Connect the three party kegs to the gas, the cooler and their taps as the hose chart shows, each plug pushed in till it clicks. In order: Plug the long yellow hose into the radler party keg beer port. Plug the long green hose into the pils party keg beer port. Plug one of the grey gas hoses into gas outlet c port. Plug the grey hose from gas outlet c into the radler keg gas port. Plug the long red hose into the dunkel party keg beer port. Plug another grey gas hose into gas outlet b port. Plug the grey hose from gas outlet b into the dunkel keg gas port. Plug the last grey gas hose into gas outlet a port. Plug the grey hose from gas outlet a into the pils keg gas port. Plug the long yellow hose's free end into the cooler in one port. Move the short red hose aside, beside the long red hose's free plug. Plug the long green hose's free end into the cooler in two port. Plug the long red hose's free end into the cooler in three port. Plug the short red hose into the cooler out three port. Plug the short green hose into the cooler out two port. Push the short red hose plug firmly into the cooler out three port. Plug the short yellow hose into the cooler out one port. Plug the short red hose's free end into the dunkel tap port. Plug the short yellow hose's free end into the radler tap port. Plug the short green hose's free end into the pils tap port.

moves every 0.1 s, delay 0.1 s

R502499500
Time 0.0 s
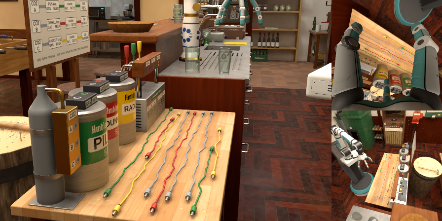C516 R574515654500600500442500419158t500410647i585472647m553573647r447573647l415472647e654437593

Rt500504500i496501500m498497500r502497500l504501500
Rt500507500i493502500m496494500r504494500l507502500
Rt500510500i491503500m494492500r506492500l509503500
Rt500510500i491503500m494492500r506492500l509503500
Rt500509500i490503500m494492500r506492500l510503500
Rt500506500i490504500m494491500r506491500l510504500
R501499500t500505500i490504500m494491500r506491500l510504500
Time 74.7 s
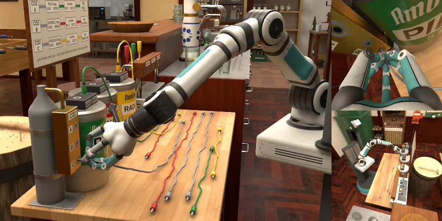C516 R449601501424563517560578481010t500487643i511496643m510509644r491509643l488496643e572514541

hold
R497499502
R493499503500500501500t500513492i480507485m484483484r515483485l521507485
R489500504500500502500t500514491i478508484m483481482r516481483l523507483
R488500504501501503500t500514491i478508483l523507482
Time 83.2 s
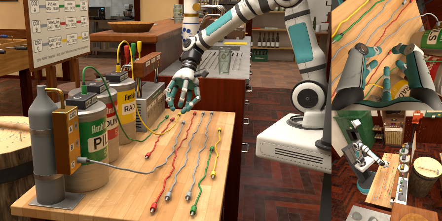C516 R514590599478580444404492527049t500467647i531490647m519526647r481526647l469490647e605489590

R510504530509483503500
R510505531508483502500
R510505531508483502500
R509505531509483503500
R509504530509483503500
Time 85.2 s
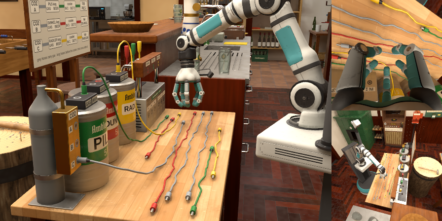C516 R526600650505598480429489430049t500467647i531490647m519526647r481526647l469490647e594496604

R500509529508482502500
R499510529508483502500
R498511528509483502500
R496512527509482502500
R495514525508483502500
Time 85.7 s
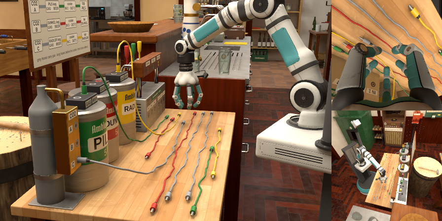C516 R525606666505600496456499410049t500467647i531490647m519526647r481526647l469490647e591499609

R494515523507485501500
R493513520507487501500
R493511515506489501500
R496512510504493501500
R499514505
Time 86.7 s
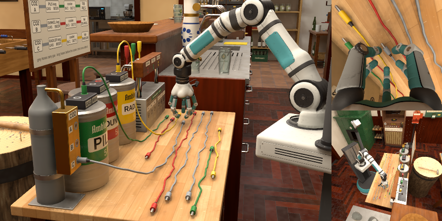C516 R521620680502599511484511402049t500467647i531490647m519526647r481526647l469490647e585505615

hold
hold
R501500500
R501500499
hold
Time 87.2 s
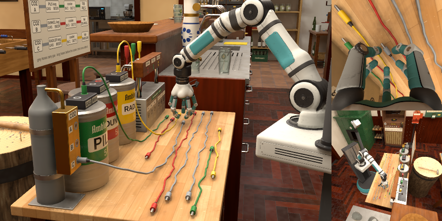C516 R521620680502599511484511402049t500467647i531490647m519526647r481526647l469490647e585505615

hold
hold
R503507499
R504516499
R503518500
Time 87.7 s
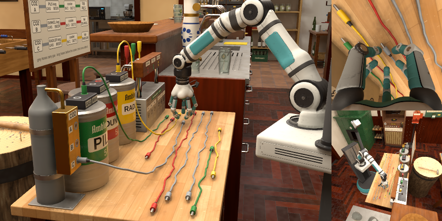C516 R521622680502599511484511402049t500467647i531490647m519526647r481526647l469490647e584505615

R502515500
R501511500
R501507500
R501504500
Rt500502500i498501500m499498500r502498500l502501500
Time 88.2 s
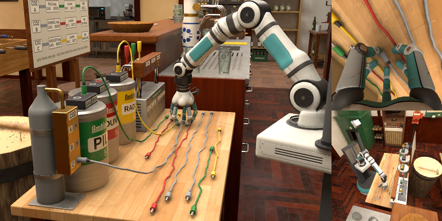C516 R521629680502599511484511402049t500467647i531490647m519526647r481526647l469490647e582508617

R501501499t500505500i495502500m497495500r504495500l506502500
Rt500509500i491503500m495493500r505493500l509503500
R501502499500500500500t500511500i495502500m497495500r503495500l506502500
Rt500506500i494502500m496495500r503495500l506502500
R501503498501500500500t500503499i497501499m499498499r501498499l502501499
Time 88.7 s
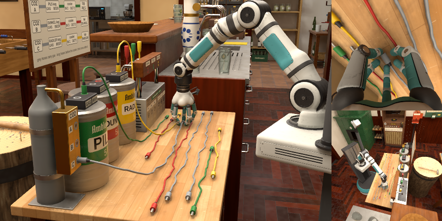C516 R521629680502599512484512402035t500474647i525492647m515521647r485520647l476492647e582508617

Rt500505497i493502497m496495497r504495497l507502497
R501503498501500499500t500507498i493502497m496494497r505494497l507503497
R501503498501499499500t500506498r504495498
R501503498501499500500
hold
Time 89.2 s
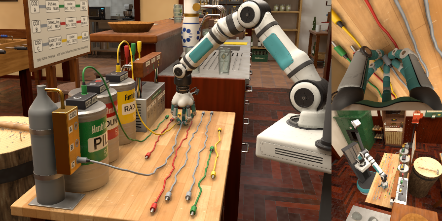C516 R521629680503599516485516402026t500476647i517495644m512516645r488516646l484495644e582507616

hold
hold
R502502498506500498500i501500501m498498499r502498499l499499500
R502502497513500497500t500503499i502499501m498499499r501499499
R501501496517500497500m499500500l498499501
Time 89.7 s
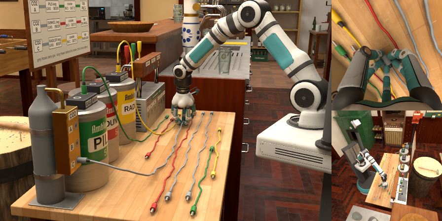C516 R521630680503598520485521403026t500477646i516495644m512516645r488516646l485495644e582507615

R501500496517500498500i502499501r501500500
R501500496517500498500t500502499l498499501
R501500497518500497500m500501501r501501501
R501500497518500497500
R500500497518500497500i501500500
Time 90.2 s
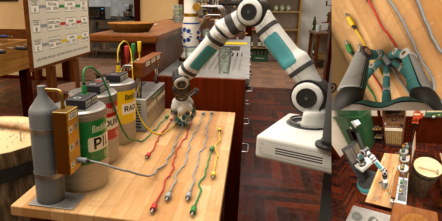C516 R521629679508587550486550415025t500477646i518494645m512515645r488515645l483494645e579505608

R501501497518500497500
R500501497517500498500r500502500
R501501499511500499500t500501500r500501500
hold
R501501501r499502501
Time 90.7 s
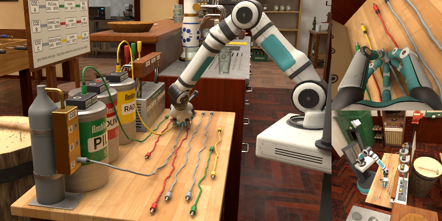C516 R521628678511569571489572432023t500478646i519494645m512514645r489514645l482494645e574507604

hold
Rt500502499i498501499m498501499r501500500l502501499
Rt500506497i492503496m494495496r505495497l508503496
Rt500511494i485505492m490490492r509489493l515505492
Rt500512494i484505491m489488491r510488491l516505491
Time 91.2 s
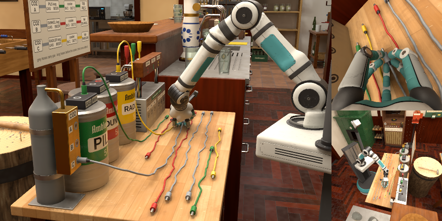C516 R521629678511569572489573432019t500480645i517495644m512513644r490513644l485495644e573508604

Rt500508496
Rr510490492
Ri488504493
Rt500506497l512505492
Rm490490493
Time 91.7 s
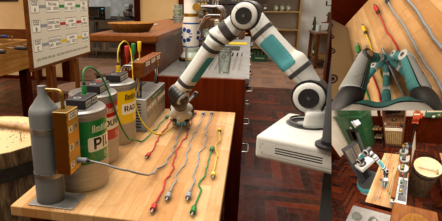C516 R521629678511568572489573432011t500487642i512496642m510509642r491509643l489496642e573508604

hold
R501498500m489490492r510490492
R502495500l513505492
R502491500
R501485500i488505492
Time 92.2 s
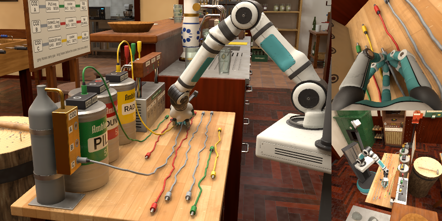C516 R521628678511568572489573433010t500488642i512496643m510509643r491509643l489496643e574507604

R501479500t500506497r510489491
R501475500
R501476500
R501485501i487504492
R501494501
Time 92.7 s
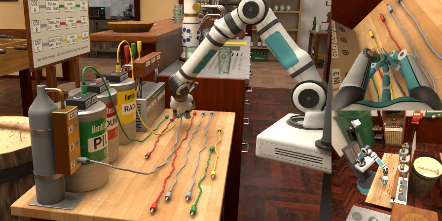C516 R521618678511568572489573432010t500488642i512496643m510509643r491509643l489496643e579503601

Rm489490491
hold
R501497499
R500487495498504504500
R499475491496508508500
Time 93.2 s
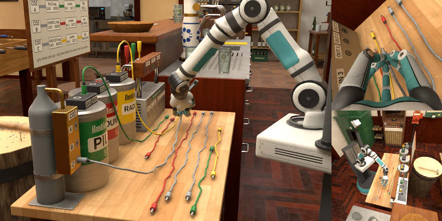C516 R521616678511568572489573432010t500488642i512496643m510509643r491509643l489496643e580502601

R498465487494510511500
R497462485493511513500
R496461485493512513500
R494462484492512513500t500506497
R492463483492511513500
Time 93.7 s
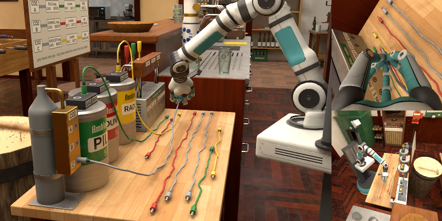C516 R519599670509577563463561430010t500488642i512496643m510509643r491509643l489496643e591495595

R491464483493511513500i487505492
R488465483493511513500m489489491r511489491
R487467483492512513500
R486468483492512513500t500507496l514505491
R485468483492511513500
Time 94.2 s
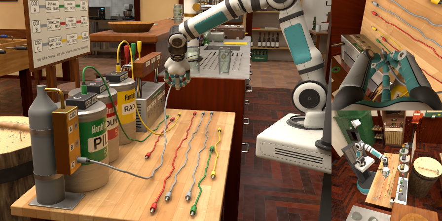C516 R513580660501586550435539434010t500488642i512496643m510509643r491509643l489496643e599490590

R484468483492511513500
R484469483492511513500
R483470482492511513500
R482470482492511514500m488489491
R482471483492511513500
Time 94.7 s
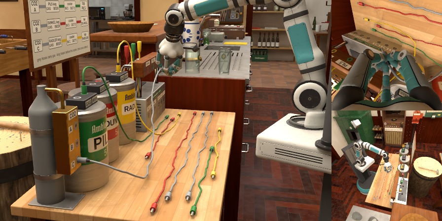C516 R503564650488591539416512447010t500488642i512496643m510509643r491509643l489496643e603489588

R483471483491511513500
R482471483491511513500
R481471483492510513500
R480473483492510513500
R480474483491511514500
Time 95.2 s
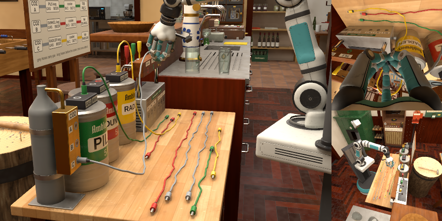C516 R492549640473592529408484465010t500488642i512496643m510509644r491509643l489496643e604489587

R479476484491511514500
R477477484492511513500
R474482485492511513500
R471487486491510513500
R467494487491510513500
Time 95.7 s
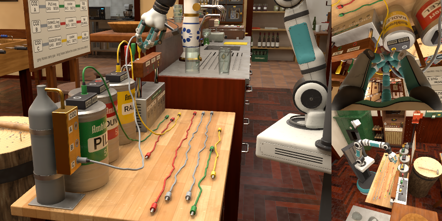C516 R478537631456587522410458489010t500488642i512496643m510509644r491509643l489496643e602489586

R464501488491510513500
R464509489492510513500
R466513491493509511500
R473515493494507509500
R480516496495505507500
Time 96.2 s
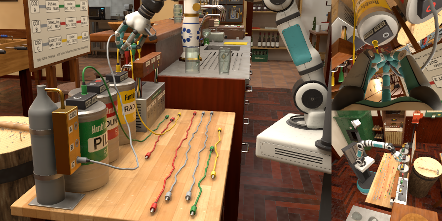C516 R458539625442579519422439514010t500488642i512496643m510509644r491509643l489496643e593492587

R490515498
R498515499499500502500
R502512500500500501500
R502508501
R502505500
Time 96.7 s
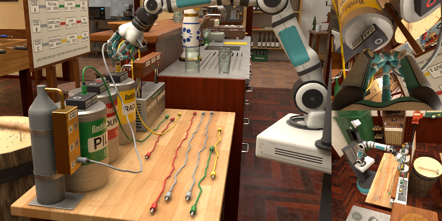C516 R452547624438576518427435520010t500488642i512496643m510509644r491509643l489496643e590494587

hold
hold
R501499500
hold
hold
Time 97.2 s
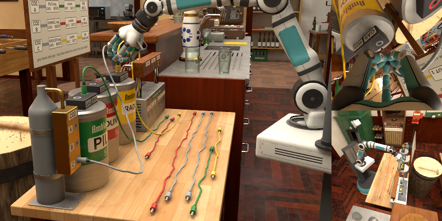C516 R452549623438576518427435520010t500488642i512496643m510509644r491509643l489496643e590494587

R503504501497503501500
R503509502495505502500
R503508501
R502505500499501501500
R501503500
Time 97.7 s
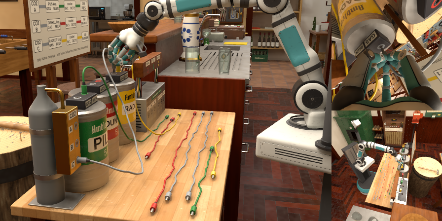C516 R452552624437576518429435526010t500488642i512496643m510509644r491509643l489496643e590494587

R501503500
R502502500
R502502500
hold
hold
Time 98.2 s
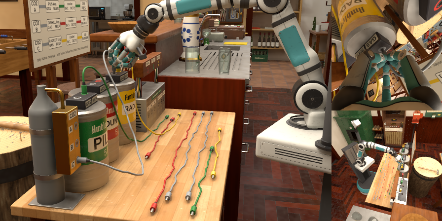C516 R452554624437576518429435526010t500488642i512496643m510509644r491509643l489496643e590494587

hold
R501503501t500512492i479507484m484483483r515482484l521507484
R501507501499500499500t500514491i477508483m482481482r516481482l523508483
R501511501499500498500r516480482
R500514501499500497500m482481482
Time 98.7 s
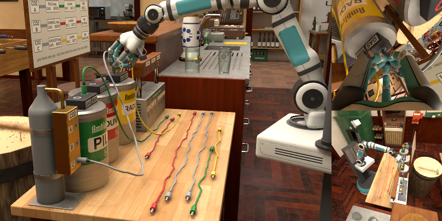C516 R452555624437576518429435526009t500489642i511496643m510509643r491509643l489497643e589494588

R500512500r517480482l524507483
R500514500i477507483
R501514500500500500500
R501513500501500502500
R503511500501500504500
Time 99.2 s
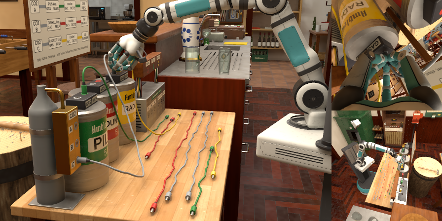C516 R452558624438576518428435526009t500491641i511497643m510509644r491510644l490498643e589494588

R503510500500500503500
R502506500
R501502500499500497500m481479480r517478480l524506481
R500498500499500496500
R500495501499500497500
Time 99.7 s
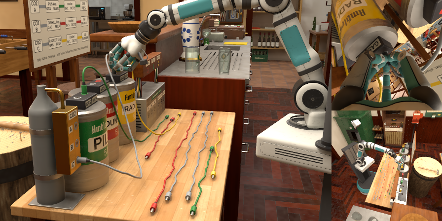C516 R452558624435574518431432526009t500491641i511497643m511510644r491511644l490498643e590493587

R500495500
R501495500
hold
hold
R502497500i477508482m482481481r517480481
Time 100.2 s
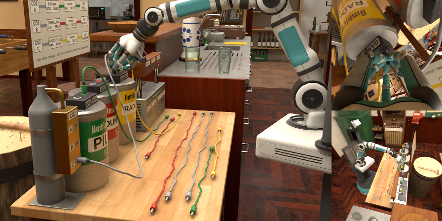C516 R452557624438576518428435526008t500490642i511496643m511508644r491509644l490497644e589494588

R502498501t500508495i484506488m486487487r513486487l517505487
Rt500495501i500501497m496501497r503500497l500500497
Rt500485504i513497502m505512502r494511502l487496502
Rt500483505i515496504m506514503r493514503l484495504
R502497500t500486503i515496504m506515503r492514503l485495504
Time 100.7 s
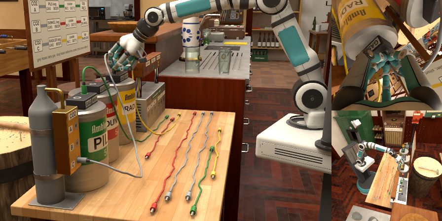C516 R452557624437576518429435526014t500484643i514495643m512510644r490511644l487496643e589494588

Rt500495501i507498502m504512503r496506502l493498502
Ri502499500m503510502
Rr501499500
Rt500500501i499500500
Rt500500501
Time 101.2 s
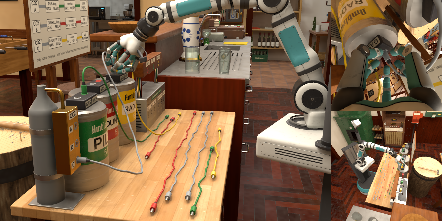C516 R452557624437576518429435526040t500473646i526492646m516525647r484523647l474492647e590494588

R503497500t500495501i504499500m504506500r498503500l496499500
R506492499t500492500i505498500m505507500r497504500l495498500
R512485497t500492500m505507500
R518478495t500496500
R522473494t500501500i501500500
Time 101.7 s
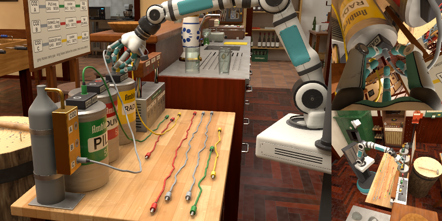C516 R454554623437576518429435526050t500467647i530490646m520529647r482525647l470490647e592493587

R525471494m502502501
R526473488499502499500m500498500
R526478479497504497500m498495500
R525487467495507496500m497495499
R525496458493511495500
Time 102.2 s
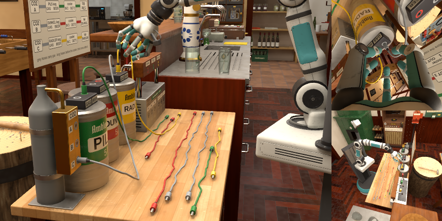C516 R467540617439577518429436529052t500468647i531490646m522530647r481526647l469490647e605488583

R523505452491513494500
R520512450491514494500
R517518450491514493500
R514521450491514493500
R513523451491514494500
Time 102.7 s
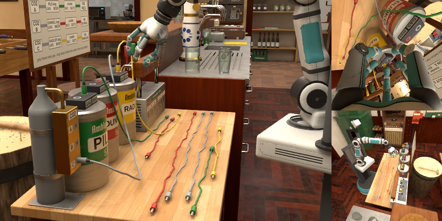C516 R478545591451585519433449554049t500468647i531490646m519527646r481526647l469490647e611487578

R513524451491514494500
R512524452491514494500
R512525452491514494500
R512525453492514495500
R512525453492514495500
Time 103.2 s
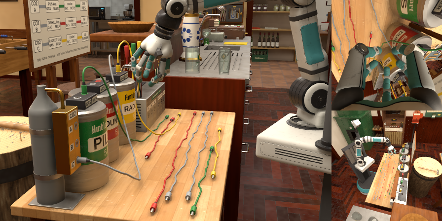C516 R485558564466593516446467577049t500468647i531490646m519527646r481526647l469490647e606488574

R512526452492514494500
R512526452492514495500
R512526453492514495500
R512527454492514495500
R511528454492514495500
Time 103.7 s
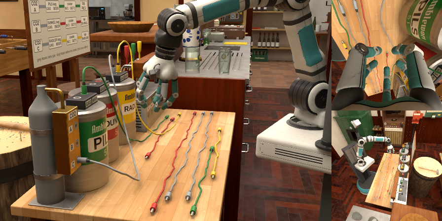C516 R491573538479597511467483593049t500468647i531490646m519527646r481526647l469490647e598491567

R510528454492515495500
R509529454492515495500
R507531455492514495500
R504534457492514495500
R501537460492514495500
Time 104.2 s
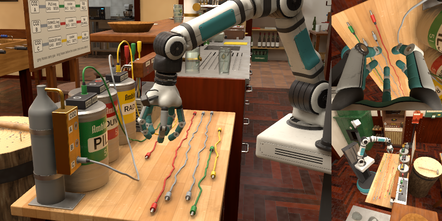C516 R496589512490600502493498600049t500468647i531490646m519527646r481526647l469490647e588496558

R497537465493512496500
R493536472493511497500
R491534480494509498500
R492529486496506498500
R494523491497504499500
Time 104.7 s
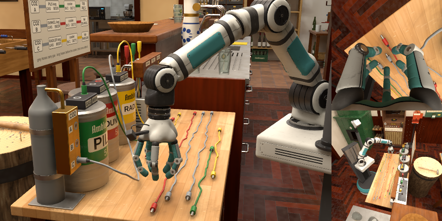C516 R494610494497600491516509598049t500468647i531490646m519527646r481526647l469490647e577507548

R498518496
R500513499
R501509500
R501506500
hold
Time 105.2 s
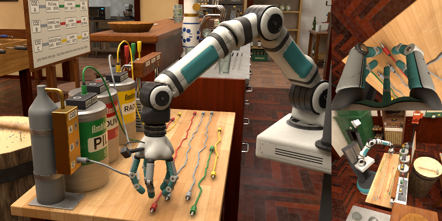C516 R492619492498599489520511597049t500468647i531490646m519527646r481526647l469490647e572512546

R501500500
hold
hold
hold
hold
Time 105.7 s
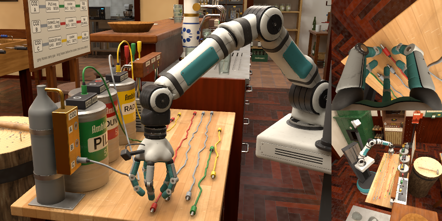C516 R492620491498599489520511597049t500468647i531490646m519527646r481526647l469490647e572512545

hold
R501499502
hold
hold
hold
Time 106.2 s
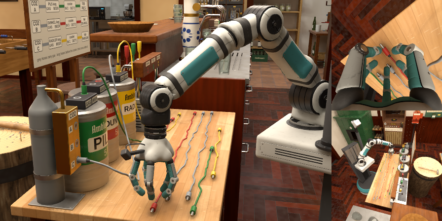C516 R492620492498599489520511597049t500468647i531490646m519527646r481526647l469490647e572512546

R500503500500500496500
R499507501501499491500
R498510501502499488500
R499510501501499489500
R500511501500499494500
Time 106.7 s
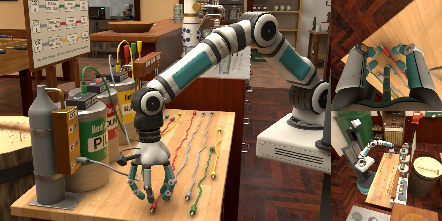C516 R492623492509599491520507598049t500468647i531490646m519527646r481526647l469490647e567518544

R501512501500500498500
R502510501
R501507501
R501504500
Ri499500500m499499500r501498500l502501500
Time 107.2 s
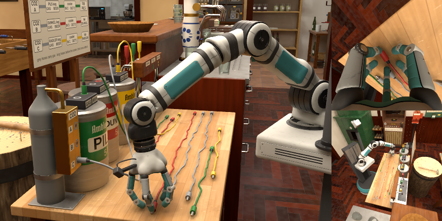C516 R492629492515598491520506598049t500467647i531490646m519527646r481526647l469490647e563523543

Ri496501500m498497500r503496500l505502500
Rm498497500r503496500
Ri496502500m498497500r503496500l505502500
R502502501500500501500i495502500m498496500r503496500l505501500
R502502501499500504500m498497500
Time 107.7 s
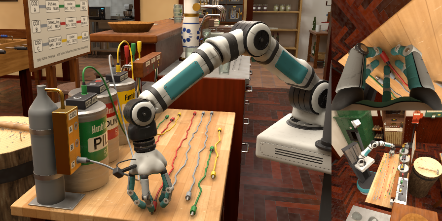C516 R492629492515598490520507598043t500468646i527491647m517524646r484522647l474492647e563523543

R503502501499501507500m497497500
R504502501499501510500t500503499i496501498m498498499r503496498l504502498
R504502501499501512500t500504499i495501498m497497498r503495497l505502497
R503502501499501508500t500505499m498497498r503495498l505502498
R502502502499500504500i497501499r502497499
